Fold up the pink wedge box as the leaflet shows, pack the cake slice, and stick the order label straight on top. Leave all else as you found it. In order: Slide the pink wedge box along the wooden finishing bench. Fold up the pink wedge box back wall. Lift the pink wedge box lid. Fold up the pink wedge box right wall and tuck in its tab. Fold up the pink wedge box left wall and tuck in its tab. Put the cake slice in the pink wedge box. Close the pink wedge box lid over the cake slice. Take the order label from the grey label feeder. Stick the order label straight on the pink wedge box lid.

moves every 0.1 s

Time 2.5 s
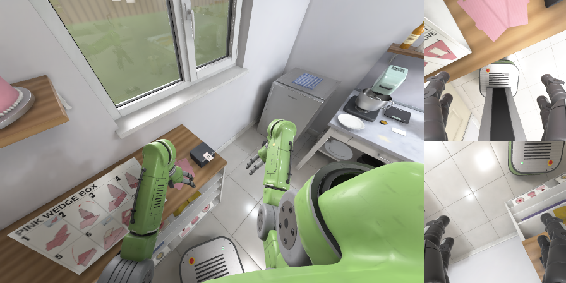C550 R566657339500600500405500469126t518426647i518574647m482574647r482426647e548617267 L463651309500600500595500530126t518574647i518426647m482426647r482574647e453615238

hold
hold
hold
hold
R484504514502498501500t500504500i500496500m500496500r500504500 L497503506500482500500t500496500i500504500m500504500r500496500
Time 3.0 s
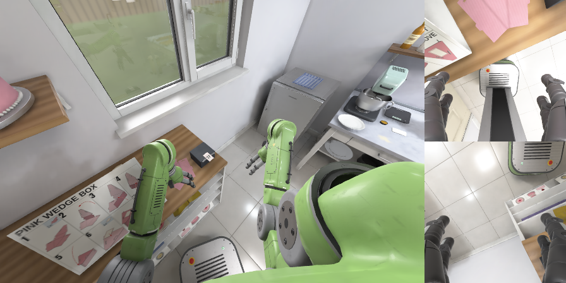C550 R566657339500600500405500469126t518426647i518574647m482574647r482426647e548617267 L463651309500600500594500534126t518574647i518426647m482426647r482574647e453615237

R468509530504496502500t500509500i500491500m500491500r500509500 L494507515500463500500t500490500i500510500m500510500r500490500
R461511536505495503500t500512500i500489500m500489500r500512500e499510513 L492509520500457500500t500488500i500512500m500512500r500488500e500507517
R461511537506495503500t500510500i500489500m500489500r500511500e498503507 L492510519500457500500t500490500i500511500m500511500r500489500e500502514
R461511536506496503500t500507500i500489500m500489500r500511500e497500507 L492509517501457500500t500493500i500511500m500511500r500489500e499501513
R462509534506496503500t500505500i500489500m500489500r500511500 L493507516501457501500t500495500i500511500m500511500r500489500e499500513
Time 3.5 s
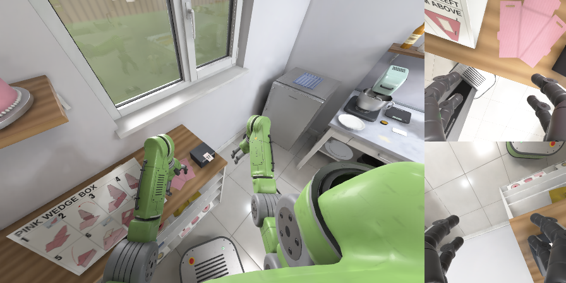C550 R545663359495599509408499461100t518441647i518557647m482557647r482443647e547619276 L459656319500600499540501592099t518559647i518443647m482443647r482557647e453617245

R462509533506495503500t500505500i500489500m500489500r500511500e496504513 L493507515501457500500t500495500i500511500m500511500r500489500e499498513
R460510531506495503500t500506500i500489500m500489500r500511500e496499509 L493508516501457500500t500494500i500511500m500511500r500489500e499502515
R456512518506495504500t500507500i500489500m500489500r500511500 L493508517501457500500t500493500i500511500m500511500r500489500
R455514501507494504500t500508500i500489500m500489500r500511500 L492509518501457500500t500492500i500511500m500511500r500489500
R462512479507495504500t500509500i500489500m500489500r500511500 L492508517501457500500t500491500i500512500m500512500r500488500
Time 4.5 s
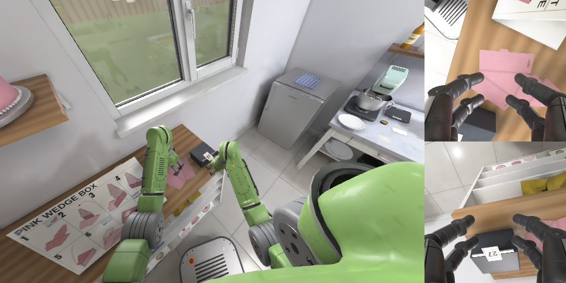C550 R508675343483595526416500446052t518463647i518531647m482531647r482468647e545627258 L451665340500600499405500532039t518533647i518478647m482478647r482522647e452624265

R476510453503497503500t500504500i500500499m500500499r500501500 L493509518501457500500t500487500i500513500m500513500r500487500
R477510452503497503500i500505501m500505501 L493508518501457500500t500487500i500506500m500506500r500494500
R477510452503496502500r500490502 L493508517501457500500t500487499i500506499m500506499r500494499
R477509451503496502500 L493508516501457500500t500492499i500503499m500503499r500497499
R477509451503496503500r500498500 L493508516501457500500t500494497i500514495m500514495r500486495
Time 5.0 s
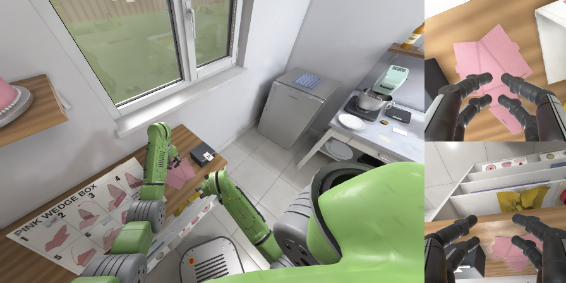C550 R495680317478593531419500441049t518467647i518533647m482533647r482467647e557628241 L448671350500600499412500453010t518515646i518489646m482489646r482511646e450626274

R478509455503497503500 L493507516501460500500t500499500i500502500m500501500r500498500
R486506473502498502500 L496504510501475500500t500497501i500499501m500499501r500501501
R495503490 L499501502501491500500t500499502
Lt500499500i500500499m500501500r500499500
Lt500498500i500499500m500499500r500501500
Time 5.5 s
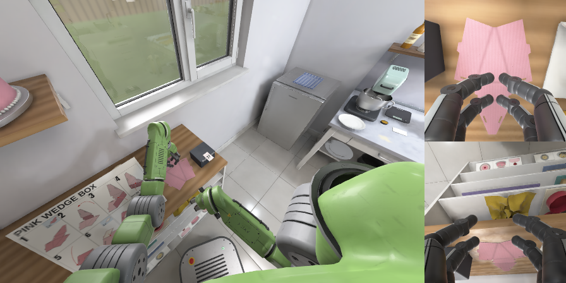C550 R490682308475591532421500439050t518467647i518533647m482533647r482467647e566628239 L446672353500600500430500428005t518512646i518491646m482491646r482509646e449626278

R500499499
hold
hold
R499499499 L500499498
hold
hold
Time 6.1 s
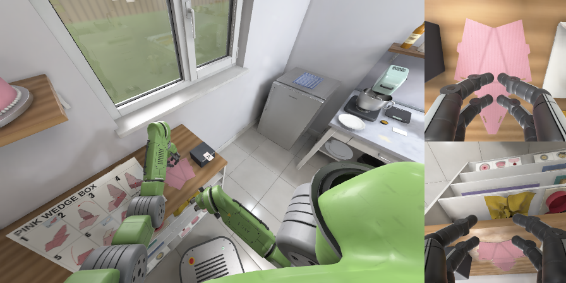C550 R490682308475591532421500439050t518467647i518533647m482533647r482467647e566628239 L446672353500600500430500428004t518510647i518490646m482489646r482510646e449626278

hold
L499515502
L498531505
L497537506
L498535506
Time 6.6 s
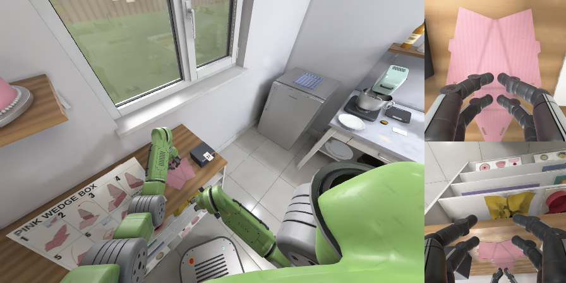C550 R490682308475591532421500439050t518467647i518533647m482533647r482467647e566628240 L445683355500600499430499429004t518510647i518490646m482489646r482510646e449628279

L499529503
L499521501
L499514500
L500510499
L500506499
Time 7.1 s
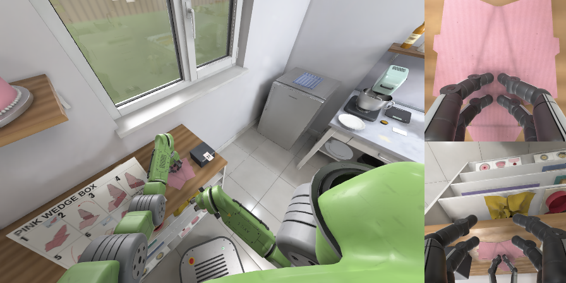C550 R490682308475591532421500439050t518467647i518533647m482533647r482467647e566628239 L445695356500600499430500428004t518510647i518490646m482489646r482510646e449628279

L500501499501500500500
hold
hold
L500502499
L500503499t500501500
hold
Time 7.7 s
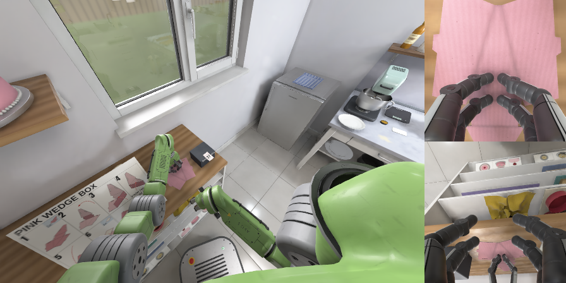C550 R490682308475591532421500439050t518467647i518533647m482533647r482467647e566628240 L445695357500600500430500428004t519510646i518490646m482490646r482510646e449628280

hold
hold
L504503494t500501501i500499501
L510503488
L514503483r500500501
L517503480
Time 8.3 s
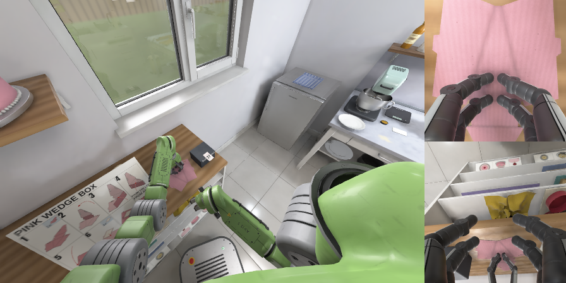C550 R490682308475591532421500439050t518467647i518533647m482533647r482467647e566628239 L448695354500600501430500428004t518510646i518490646m482490646r482510646e451631275

L519503479
L519503478
L519503478r500501500
L519503478i500498501
L519503479t500502501
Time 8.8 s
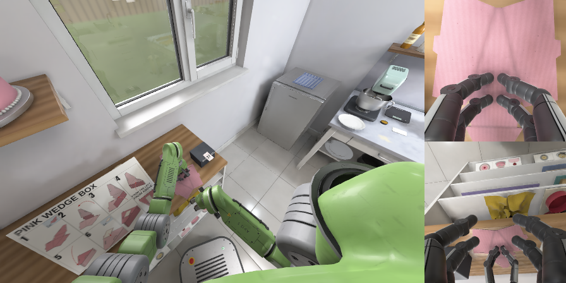C550 R489682308475591532421500439050t518467647i518533647m482533647r482467647e566628240 L458695343500600501430500428004t518510646i518490647m482490646r482510647e454637265

L517503480
L515503482
L513503485
L507503491
L503503495
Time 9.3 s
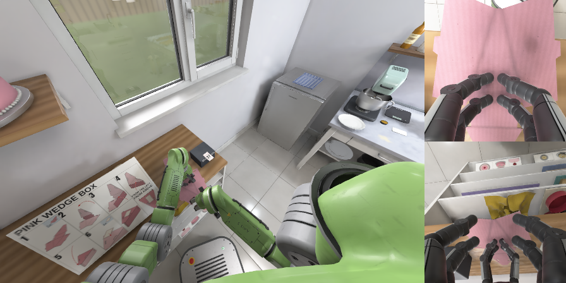C550 R489682308475591532421500439050t518467647i518533647m482533647r482467647e565628240 L465695336500600501430500428004t518510647i518490647m482490646r482510647e456640259

hold
hold
R504520498506500504500e514509491 Le500500499
R507540497511501508500e527517484 Li500497501e500499499
R508545497513501510500 L501505497t501503501
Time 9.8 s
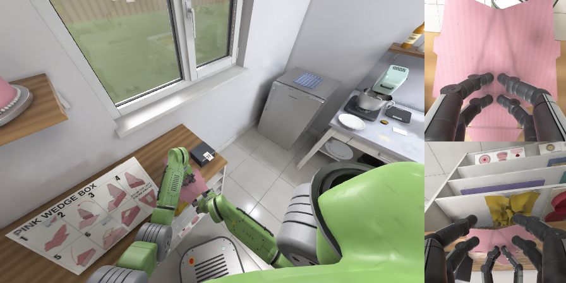C550 R491692308469585542420501439050t518467647i518533647m482533647r482467647e571631237 L465694336500600500430500428004t518510647i518490647m482490646r482510647e456639259

R505542498513501510500 L501506497
R499538502511500509500 L500508497
R493530507508499507500 L500509497
R490514510504500504500
R489498510
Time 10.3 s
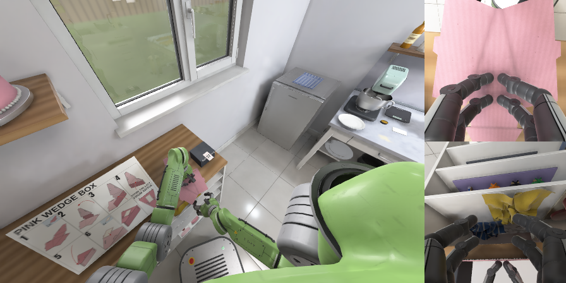C550 R488706312460574553420500440050t518467647i518533647m482533647r482467647e574636236 L465695336500600501430501428005t518510646i518490646m482490646r482510646e456639260

R493490507
R497487503 Lt501503502
R498485501
R498484502
R498484502499500499500
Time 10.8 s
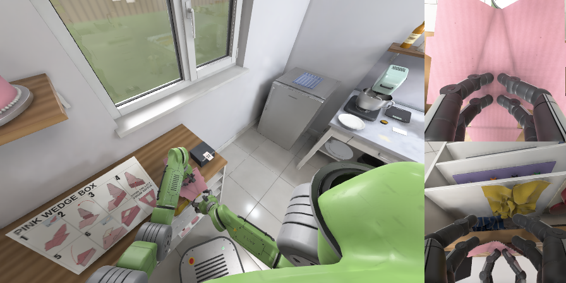C550 R487699313460575553420500440050t518467647i518533647m482533647r482467647e573635236 L465694336500600501430500428005t518510646i518490646m482490646r482510646e456639260

R497483503497500498500 Li500496502
R496484504496500496500e491504503 Le500501497
R496486504495500496500
R497488503495500496500
R498491502495500496500 Lt501504502r500500501
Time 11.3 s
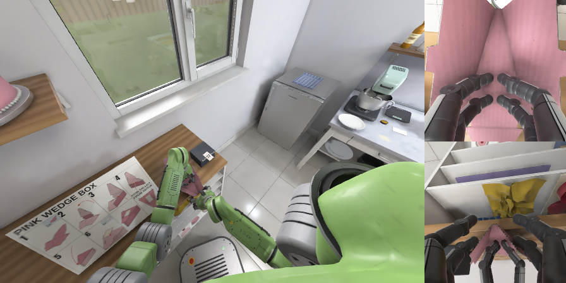C550 R486692314464581547420500440050t518467647i518533647m482534647r482466647e569636238 L465694336500600500430500428005t518510646i518490646m482490646r482510646e456638260

R499495501496500497500
R499500500497500498500m500499499r500502500
R501510499498500498500 Lr500501501
R503519497498500498500
R504522496498500498500m500498500
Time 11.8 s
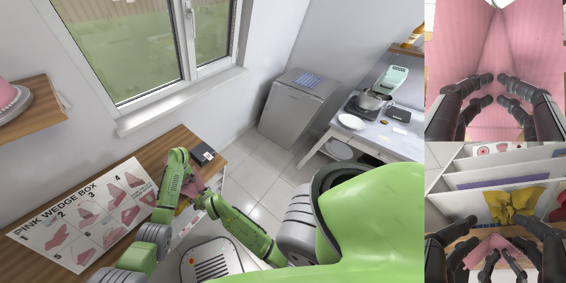C550 R486695313468585543420500440050t518467647i518533647m482534646r482467647e567636239 L465694336500600501430500428005t518510646i518490646m482490646r482510647e456638260

R505521496498500499500r500502499
R503516497498500499500r500500499
R502511498498500498500m500500501r500499500 Lt501505502
R501505499m500501500
hold
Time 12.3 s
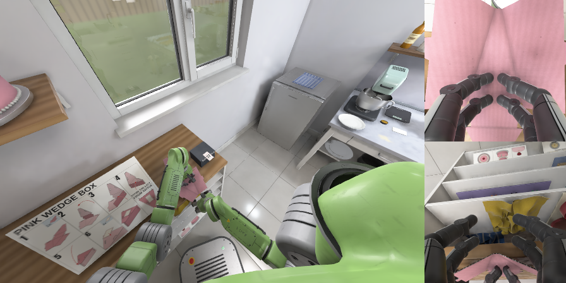C550 R488703312470587540420500439050t518467647i518533647m482533647r482467646e566637239 L465694336500600501430500428005t518510646i518490646m482490646r482510647e456638260

Lt501505503
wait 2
Li500496502r500502501
R500501501
Lt500506502
hold
R499500501
hold
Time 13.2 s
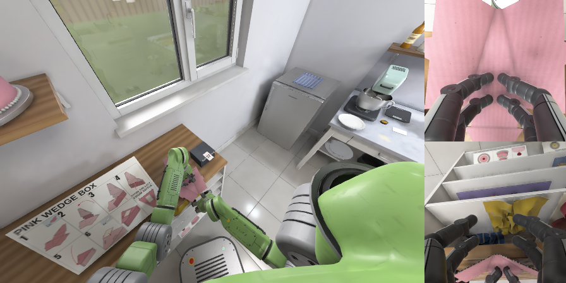C550 R488703312470587540420500439050t518467647i518533647m482533646r482467647e566637239 L465694336500600501430500428005t518510647i518490647m482490646r482510647e456638260

Li500495502
R500500500 L498503500
R500499500 L493492506500502500500
L484486516
R500499499 L474489526t500498499i500501499r500500499
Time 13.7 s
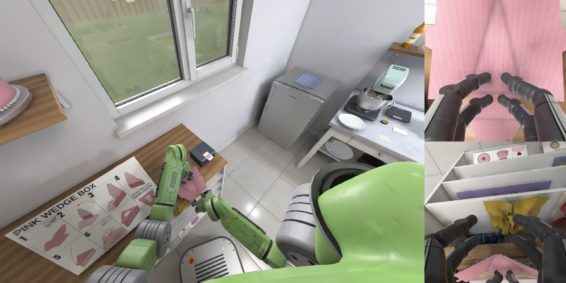C550 R488703312470587540420500439050t518467647i518533647m482533646r482467647e566637239 L462691339500600500429500429014t519515649i518486648m482490646r482512648e455636262

R501499498500501500500 L472500527t500496498i500503498r500499499
R501498498 L477508522t500496498
R499495499 L485511513i500502499
R497491501 L494510505
R496485503 L499507500t500499500
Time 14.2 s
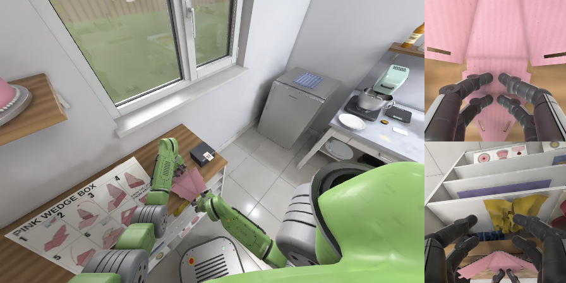C550 R488701311470587540420500440050t518467647i518533647m482533646r482467647e567637239 L452694349500600500429500429007t519511646i518489646m482490646r482511646e452632272

R496479503
R495475504 Lt500498499i500503499m500503499r500497499
R493472507 Lt500495498i500509497m500508497r500492497
R491471509 Lt500494497i500510496m500509496r500491496
R490473510 L501505498m500508497r500492497
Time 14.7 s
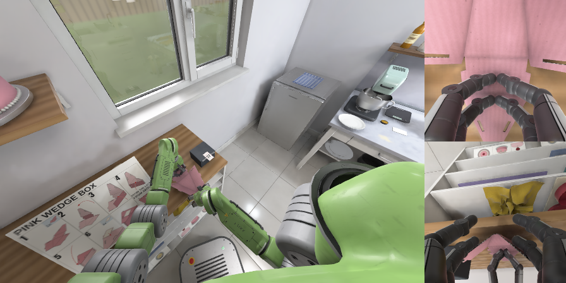C550 R485687315470587540420500440050t518467647i518533647m482533646r482467647e563636242 L451695350500600500429500429000t519508645i518495644m482494645r482506645e452632273

R489474511 Lt500502502i500495502m500496502r500504502
R489476511 Lt500503503
R488478513m500499501 Lt500504503
R486481514 Lt500504503i500495502
R486485513r500501500
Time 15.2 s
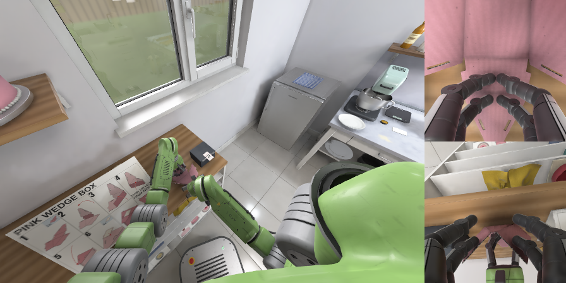C550 R478674322470587540420500440050t518467647i518533647m482533647r482466647e554636249 L451694350500600500429501430000t519509645i518492645m482490647r482510647e451632273

R489489511m500499500 Lt499504503i500495502
R492492508 Lt499505503i500495502
R496496505
R501501499 Lt500506504i500495503
R506505494
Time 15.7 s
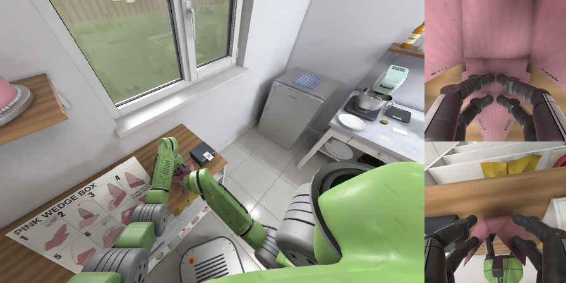C550 R475671326470587540420500440050t518467647i518533647m482533647r482467647e550636252 L451694351501600500429501430002t518509646i518491646m482490647r482510647e452632274

R510511490m500499499 Li500495503
R513515487 Lt500506503i500495502
R514518486
R513520487 Lt499507503i500494502
R512523488r500502500
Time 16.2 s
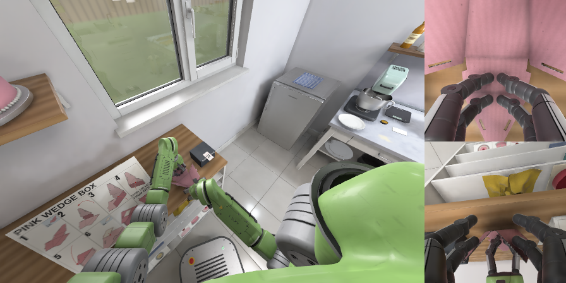C550 R482680319470587540420500440050t518467647i518533647m482533646r482467647e559636245 L451694350501600500429501429003t519509647i518490647m482490647r482510647e451632273

R511525489 Lt499507502
R512528489 Li500495501
R515532485r500501499 Lt500508502
R518525481r500499500
R521506478499500499500
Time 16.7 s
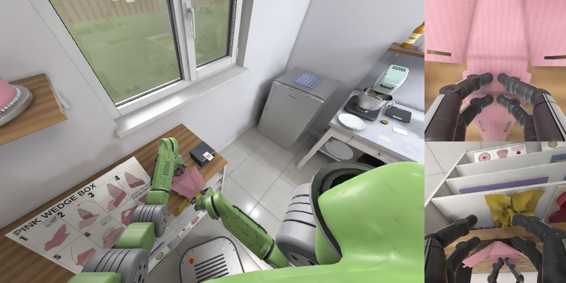C550 R489694311470587540420500440050t518467647i518533647m482533646r482468646e568636238 L452694350500600501429501429006t518510647i518489647m482490647r482510647e451632273

R516484484496500497500m500501500 L499502497
R504466495493499495500 L499496498
R491461508491498493500 L498486500i500498501
R482467518490495491500 L497474501t500498500i500502500
R476476525489492490500 L495468503501500502500t500495498i500504499
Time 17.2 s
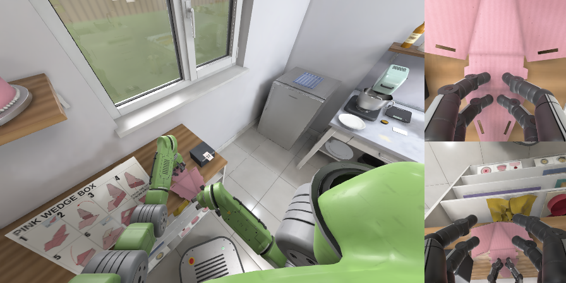C550 R491682309477593530421500438050t518467647i518533647m482533646r482467647e561634242 L451690350500600501429500429016t518517649i518485648m482490647r482511647e451631273

R474483528489491491500 L492466507503500504500t500494498
R479489523492493493500 L489470511506500507500
R490494511 L486477514509500509500
L484482515511500511500
R501499498500500500500 L484484515512500512500
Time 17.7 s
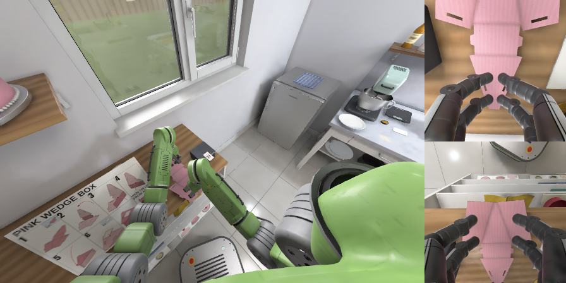C550 R483676318486598515429500430050t518467647i518533647m482533646r482467647e545633256 L444674357487598514429500429006t518511647i518489647m482490647r482511647e452629272

L484485515512500512500
R500500499 L483485516511500512500
L486488513509500509500
L494494506505500504500
hold
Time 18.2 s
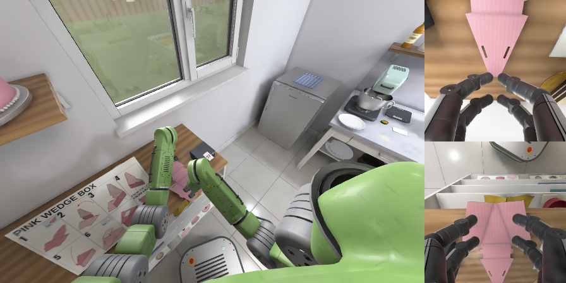C550 R483676319486598515429500430050t518467647i518533647m482533646r482467647e545633256 L436668365471591530429500429006t518511647i518489647m482490647r482511647e453631271

hold
hold
hold
L500500499
R501499498
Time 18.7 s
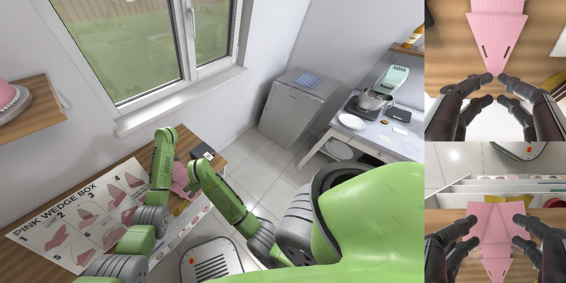C550 R482676319486598515429500430050t518467647i518533647m482533646r482467647e544633256 L436668365470591530429500430006t518511647i518489647m482490647r482511647e453631271

hold
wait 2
Rt500496500i500504500m500504501r500496500
Rt500478501i500521501m500521502r500478501
R500500499t500454496i500545496m500546496r500455496
Rt500443484i500559485m500555487r500441485
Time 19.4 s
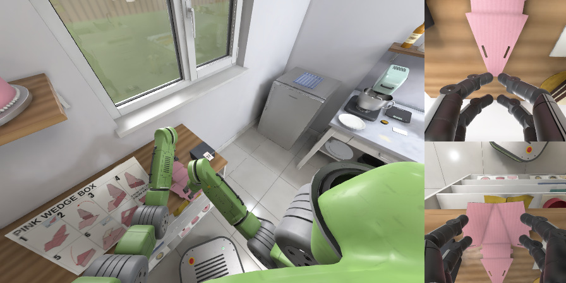C550 R483675318486598515429500430092t518445648i518553648m482554649r482447648e545633256 L436668365470591530429500429006t518511647i518489647m482490647r482511647e453631271

Rt500454479i500548481m500549480r500452481
Ri500529484r500471484
hold
hold
Rt500495495i500501499
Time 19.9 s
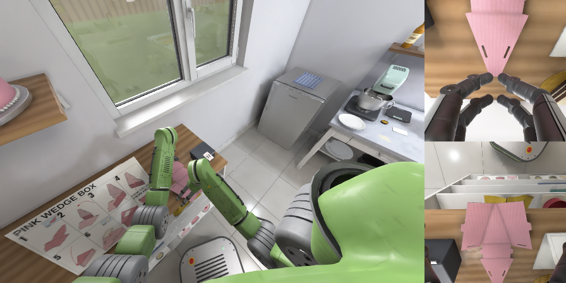C550 R483676318486598515429500430126t518400629i518602629m482602629r482398629e545633256 L436668365470591530429500429006t518511647i518489647m482490647r482511647e453631271

Rt500499498
hold
hold
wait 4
R492508506 L496506504t500503500i500498500m500497500r500503500
R485516514 L491513509t500508500i500492500m500491500r500508500
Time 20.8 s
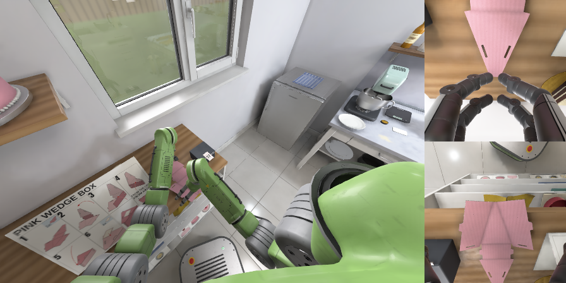C550 R480678321486598515429500430126t518399627i518602629m482602629r482397629e543633258 L435670367470591530429500430008t518512647i518488647m482489647r482512647e452631272

R482519518 L489516511t500513500i500487500m500486500r500514500
R482519518 L489517510t500516500i500483500m500483500r500517500
R484519515 L492521507t500518500i500481500m500481500r500519500
R487519512 L496525504t500518500i500481500m500481500r500519500
R492521507 L499527500t500518500i500481500m500481500r500519500
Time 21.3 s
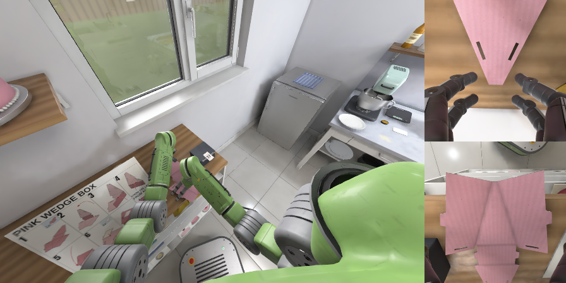C550 R472689329486598514429500430126t518399627i518602629m482602629r482397629e536635265 L431682371470591530429500429059t518538647i518463647m482463647r482537647e451630275

R496521503 L500528498t500513500i500486500m500486500r500514500
R498519501 L500525498
R500515500 L500518499
R500507500 L500509499
hold
